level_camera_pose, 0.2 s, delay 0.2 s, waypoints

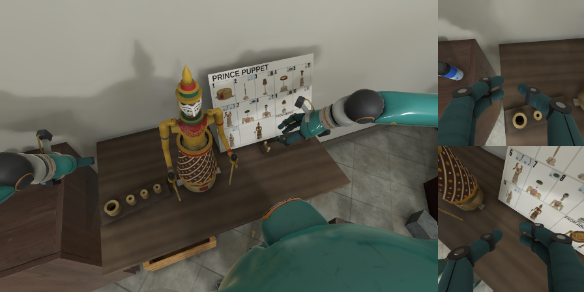R 210 511 402, -49 82 31, 53 -1 85, 26, tips 0 -22 145, 12 21 147, -12 21 147. L -377 518 292, -12 82 56, 98 0 20, 21, tips 0 20 146, 12 -19 147, -12 -19 146. Base. Camera 709, 2 82 57, 100 -3 0
R553628351451582531553499585026t500500500i500500500m500500500 L406630323488582556598500520021t500500500i500500500m500500500 B500500500

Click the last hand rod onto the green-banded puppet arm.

done
